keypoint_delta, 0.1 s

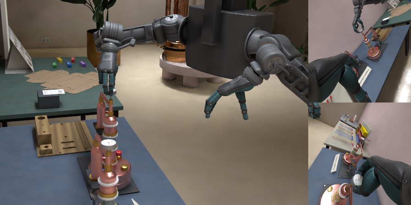R -138 463 1362, 2 100 -1, -12 0 -99, 33, tips 17 23 124, 24 71 125, 6 71 125, -10 43 56. L 254 454 1149, 0 100 0, 99 0 -16, 96, tips 15 12 123, 21 -106 124, 4 -106 125, -13 -107 122. Base. Camera 851, 2 35 94, 100 -5 0

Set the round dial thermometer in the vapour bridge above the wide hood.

R500507501498500485502500514t503536486i497479494m499482493r500500500 B500500500
